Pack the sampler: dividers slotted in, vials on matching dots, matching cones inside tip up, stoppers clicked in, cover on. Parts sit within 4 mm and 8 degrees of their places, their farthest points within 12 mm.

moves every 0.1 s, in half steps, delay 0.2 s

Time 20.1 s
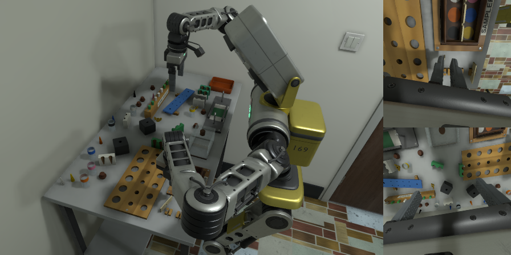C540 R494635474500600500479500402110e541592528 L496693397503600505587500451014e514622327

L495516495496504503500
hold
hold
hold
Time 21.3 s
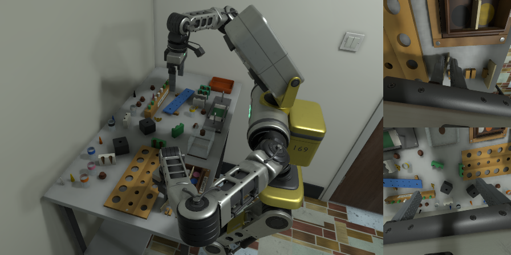C540 R494635474500600500479500402110e541592528 L493707394500600500584500446014e511629328

L500500500500500500486
hold
hold
hold
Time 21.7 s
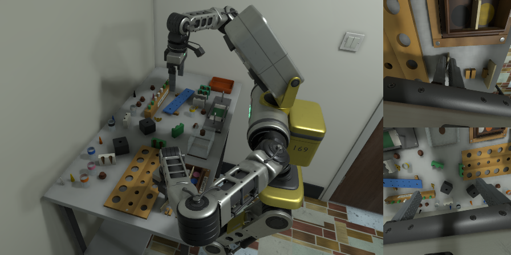C540 R494635474500600500479500402110e541592528 L493707394500600500584500446002e511629328

hold
hold
L500476500500508500500
L502452502500518500500
L510440511500534500500
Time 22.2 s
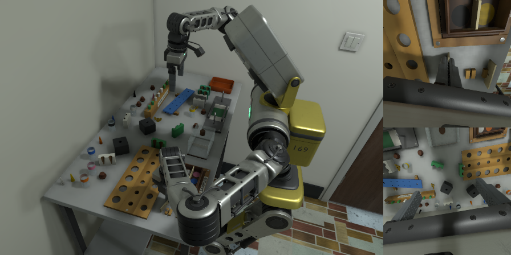C540 R494635474500600500479500402110e541592528 L493707393500600500584500445002e511629328

L517440519500550500500
L530450534500560500500
L540462546500562498500e475470532
L548478555500564498500e465468546
